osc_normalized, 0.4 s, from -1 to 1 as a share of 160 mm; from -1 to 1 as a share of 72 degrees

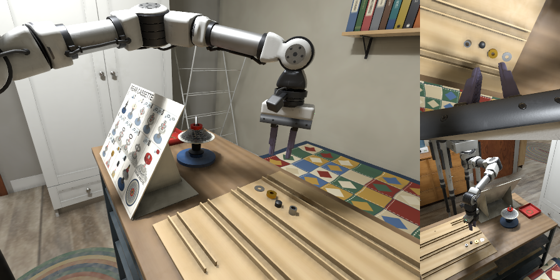R 773 -276 159, -1 0 -100, -47 88 0, 29. Base. Camera 344 -548 377, 56 74 -38, 80 -60 3

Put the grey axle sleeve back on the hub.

[0.022, -0.286, -0.280, 0.005, -0.004, 0.538, 0.48, 0.000, 0.000, 0.000]
